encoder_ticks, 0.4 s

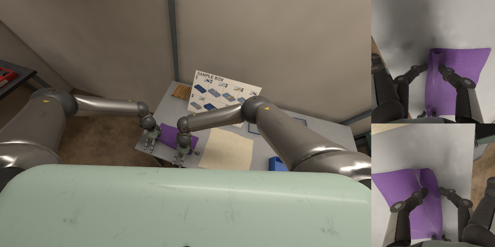R joints 63 5 -114 89 -63 -27 19, 346 16 26, 1 0 -100, -90 44 -1, 20, tips 0 -20 145, 23 102 129, 0 18 146, -23 103 129. L joints 68 36 -116 93 -51 -19 -61, 433 206 26, 0 -2 -100, 91 -42 1, 20, tips 0 20 145, 23 -101 130, 0 -18 147, -23 -102 130. Torso joints 917. Base. Camera 120 4 824, 47 1 -88, 3 -100 0
2759,2108,751,3056,1334,1737,2264,20,0,-20,145,23,102,129,0,18,146,-23,103,129,2825,2461,730,3102,1472,1833,1348,20,0,20,145,23,-101,130,0,-18,147,-23,-102,130,917,0,0,2048

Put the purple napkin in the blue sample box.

2765,2111,756,3068,1324,1737,2273,21,0,-21,145,23,103,129,0,18,146,-23,103,129,2833,2466,733,3115,1463,1832,1355,20,0,20,145,23,-102,130,0,-18,147,-23,-102,129,917,0,0,2048
